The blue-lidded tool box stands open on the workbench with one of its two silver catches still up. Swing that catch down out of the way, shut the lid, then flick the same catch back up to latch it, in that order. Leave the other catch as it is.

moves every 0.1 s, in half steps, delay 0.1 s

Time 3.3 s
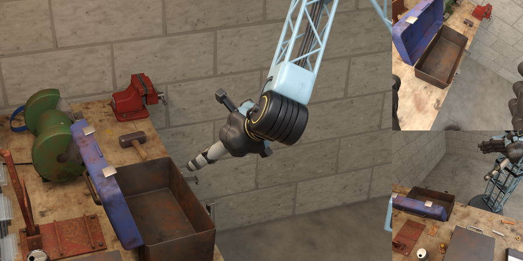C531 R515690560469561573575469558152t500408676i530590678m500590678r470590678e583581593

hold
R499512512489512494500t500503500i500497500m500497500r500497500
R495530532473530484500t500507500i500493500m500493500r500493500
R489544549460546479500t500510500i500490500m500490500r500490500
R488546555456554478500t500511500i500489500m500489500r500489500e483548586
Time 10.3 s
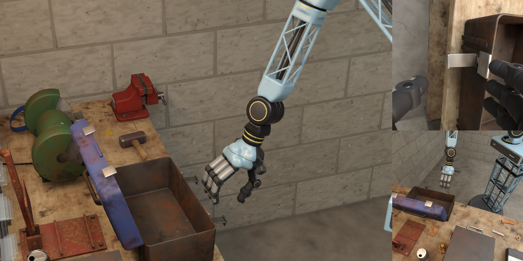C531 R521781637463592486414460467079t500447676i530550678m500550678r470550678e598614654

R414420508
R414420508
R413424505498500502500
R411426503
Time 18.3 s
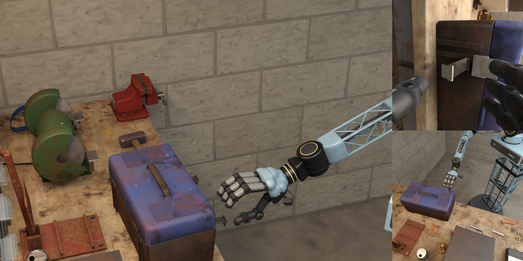C531 R528797636414541468462409485080t500447676i530550678m500551678r470551678e689716679

R493512496t500505500i500495500m500495500r500495500
R483522494t500508500i500491500m500491500r500491500
R477526491t500511500i500489500m500489500r500489500
R475524491t500503500i500498500m500498500r500498500
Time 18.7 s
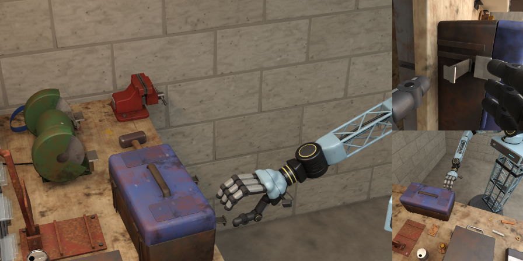C531 R527798636415541468462409485075t500450676i530548678m500548678r470548678e688718679

R475518491t500511498i500495499m500495499r500495499
R472512488t500502500i500498500m500498500r500498500
R468506487i500499500m500499500r500499500
R468498489t500507499i500495500m500495500r500495500
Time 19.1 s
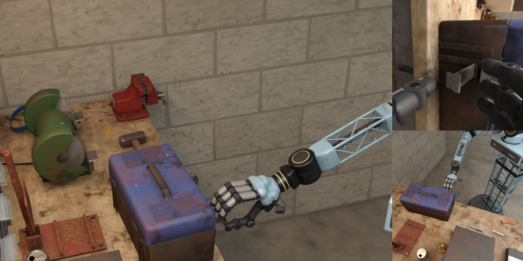C531 R522803634415541468462409485060t500458676i530541678m500541678r470541678e682722679

R483486494t500501500i500499500m500499500r500499500
R500472500t500504500i500498500m500498500r500498500
R513460505t500498500
R515452505t500498500
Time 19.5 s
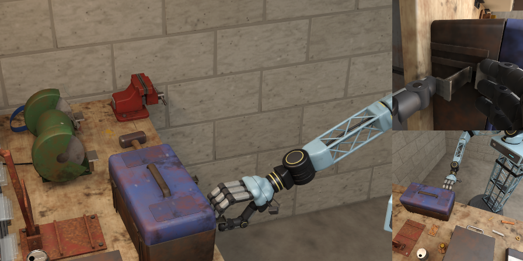C531 R518801632415541468462409485053t500461675i530538678m500538678r470538678e677720681

R512442503
R504438501500500498500
R495444497502500492500
R485456493503500486500
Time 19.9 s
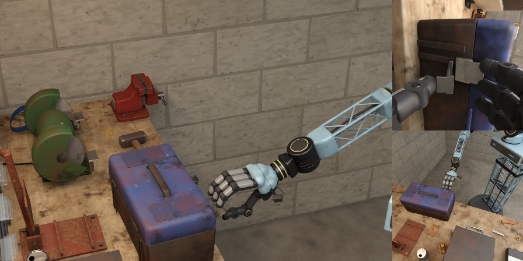C531 R520790633415541468462409485055t500459676i530538678m500538678r470538678e679709684

R479464491506498483500e414370528
R479470491509498479500t500500501
R481476492509500475500e395358510
R479482491509500475500i500501500
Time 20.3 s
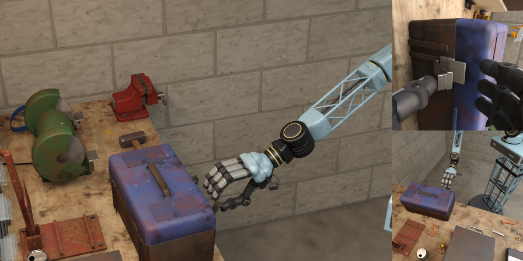C531 R517782632420551469452414482056t500459676i530538678m500538678r470538678e663684689

R480486489510500474500t500502500
R478488489510500472500e366352468
R480490489511500470500e367358454
R481492492510500472500
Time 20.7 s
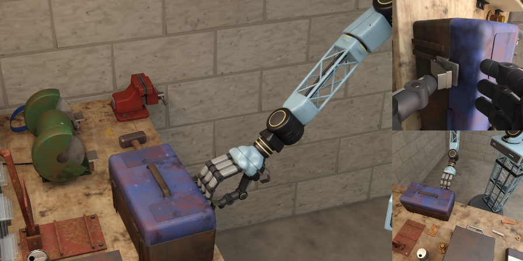C531 R513779630430566473438425477056t500459676i530538678m500538678r470538678e641657686

R483492494510500472500
R485498495510500474500t500502499
R490504498509500475500
R498512500509500477500
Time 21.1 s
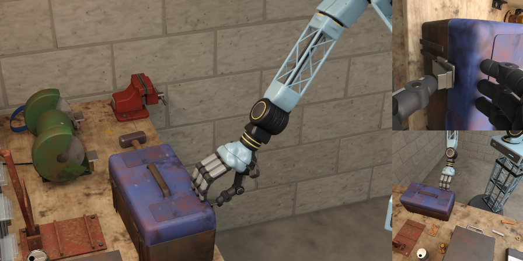C531 R510778629443579478426439472056t500460676i530538678m500538678r470539678e616633674

R502516502t500499500i500499500
hold
Ri500496501m500496501r500496501
hold
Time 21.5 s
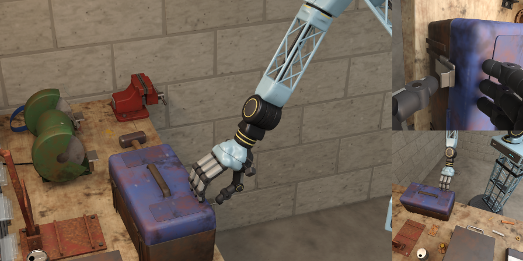C531 R510777629449584481422446470057t500460676i530541678m500541678r470541678e607624666

Rt500503500i500495500m500495500r500495500
Rt500510502m500495500
Ri500495500r500495500
Rt500511501
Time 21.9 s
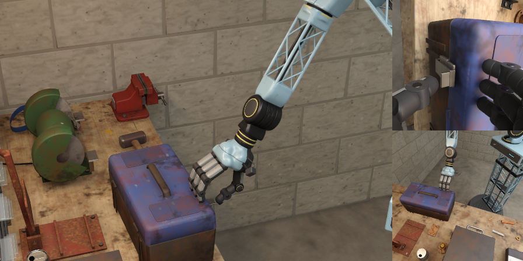C531 R510777629449584481422445470055t500462676i530541678m500541678r470541678e607624666

Rt500513500
Rt500514499
Rt500514498
hold
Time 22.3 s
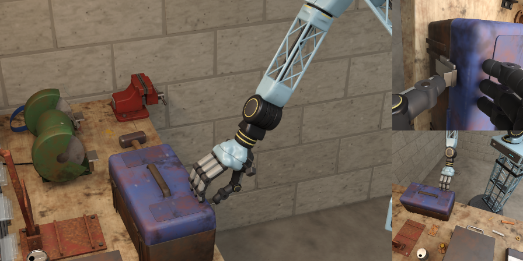C531 R510777629449584481422445470046t500473678i530541678m500541678r470541678e607624666

Rt500512497
Rt500518495
Rt500519494
Rt500520492
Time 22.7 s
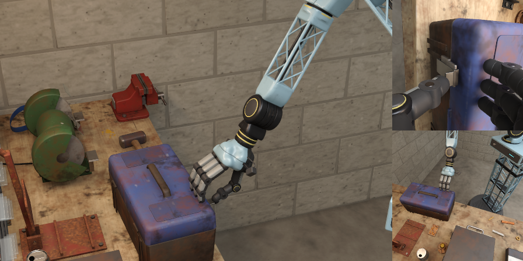C531 R510777629449584481422446470041t500478677i530543679m500543679r470543679e607624666

Rt500519492
hold
Rt500511496i500495500m500495500r500495500
R494514499t500502499i500498500m500498500r500498500
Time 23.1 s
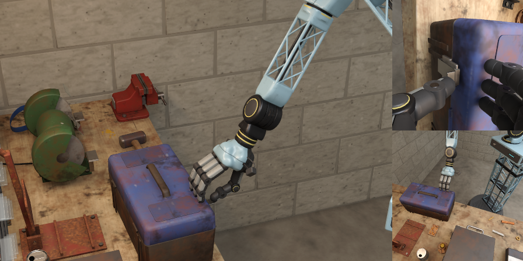C531 R510777629449584481421446470036t500484675i530544679m500544679r470544679e607624666

Rt500498500i500499500m500499500r500499500
R494512499i500501500m500501500r500501500
R496510499t500497500
R498506500
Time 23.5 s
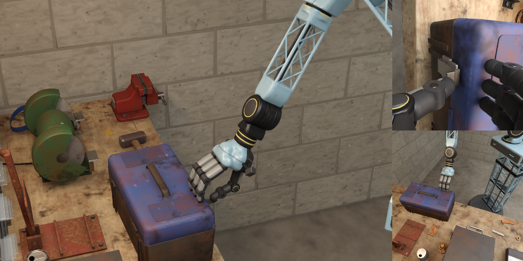C531 R510777629450584481421446470037t500484675i530545679m500545679r470545679e606624665

R502500500t500494501i500504500m500504500r500504500
R508490502t500486502i500508500m500508500r500508500
R513478505t500477500i500510499m500510499r500510499
R521462507500500498500t500476500i500510499m500510499r500510499
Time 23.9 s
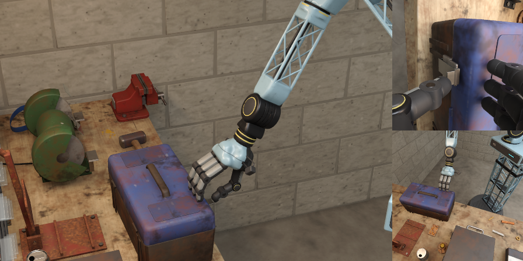C531 R510776630451585482420448470050t500476676i530550679m500550679r470550679e605621663

R525448508501500496500t500477499i500510499m500510499r500510499
R525430509501500494500t500481500i500511500m500511500r500510500
R525418509502500490500t500484500i500511500m500512500r500511500
R526410510504500491500t500486500i500512500m500512500r500512500
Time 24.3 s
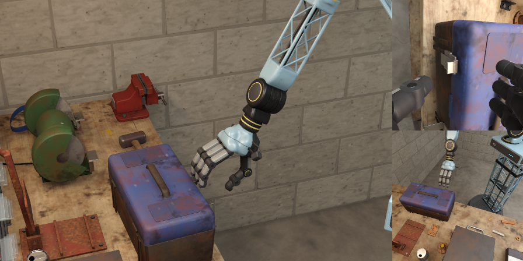C531 R515764631453587483419450470087t500451676i530562678m500562678r470562678e609609657

R525406509504500491500t500487500i500512500m500511500r500512500
R528404510502500490500t500487500i500512500m500511500r500512500
R526410510502498490500t500487500i500511500m500511500r500512500
R515442505t500487500i500510500m500510500r500510500
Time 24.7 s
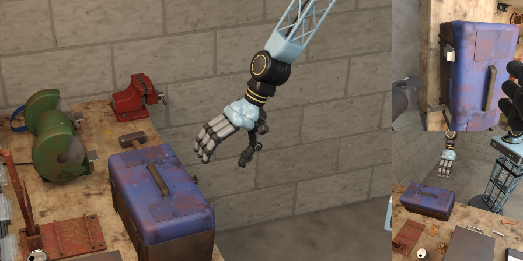C531 R521745633458590485416456469116t500437676i530576678m500576678r470576678e612589638

R505478503t500488500i500511499r500507500
Rt500487500i500506501m500509500r500509500
Ri500506500m500506500r500506500
Rt500488500m500505500r500504500
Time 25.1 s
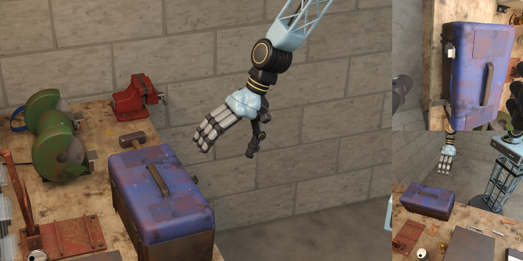C531 R522740634460591485415458468141t500423676i530588678m500587678r470588678e614582630

Rt500487500r500501500
Rt500490501
Rt500494500
Rt500497500
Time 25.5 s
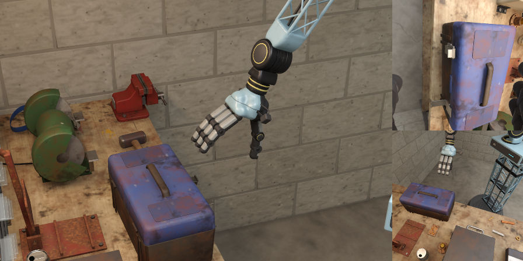C531 R522740634460591485415458468152t500409676i530591678m500590678r470591678e614582630

hold
hold
hold
hold
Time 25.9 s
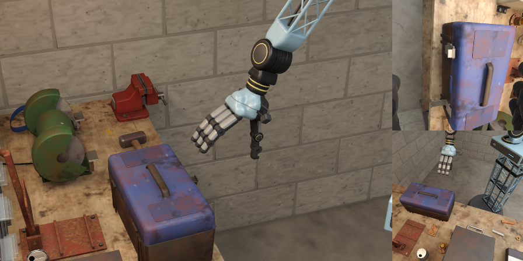C531 R522740634460591485415458468152t500407676i530591678m500590678r470591678e614582630

hold
hold
hold
hold
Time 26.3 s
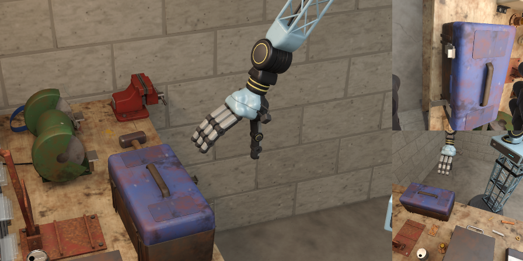C531 R522740634460591485415458468152t500407676i530591678m500590678r470591678e614582630

done
